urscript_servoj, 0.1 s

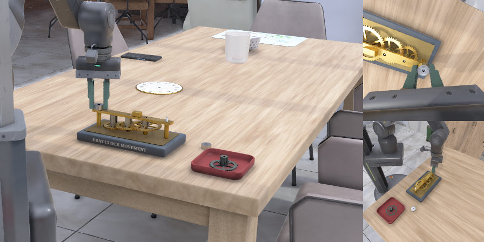R joints 32 40 96 0 43 -17, 405 -293 847, 0 0 -100, 27 96 0, 25. Torso joints 426. Base. Camera -1093 -39 1301, 90 -29 -31, -29 -95 4
servoj([0.5613, 0.7064, 1.6808, 0.0007, 0.7579, -0.2894])
rq_move(198)
set_torso([0.426])
set_base([0.000, 0.000, 0.0000])

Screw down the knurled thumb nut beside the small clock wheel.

servoj([0.5615, 0.7075, 1.6786, 0.0012, 0.7575, 0.1898])
rq_move(211)
set_base([0.000, 0.000, -0.0001])
